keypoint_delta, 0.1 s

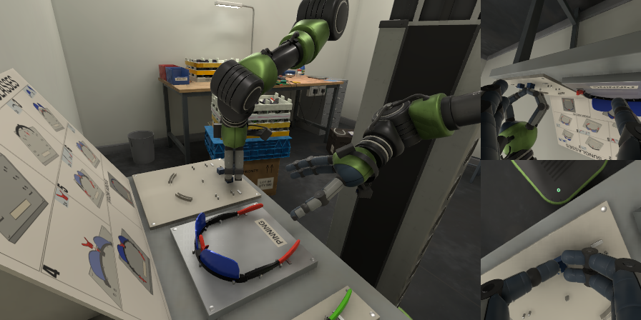R -7 297 534, 0 100 -1, 6 -1 -100, 3, tips 0 -11 130, 12 9 131, -12 10 131. L 124 265 432, -81 57 14, -13 6 -99, 126, tips 0 75 145, 12 -74 147, -12 -74 147. Base. Camera 313, 2 43 90, 100 -4 0

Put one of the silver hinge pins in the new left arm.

R500499501499501504500501495t500499500i500501500m500501500 L500500500500500500500500500 B500500500
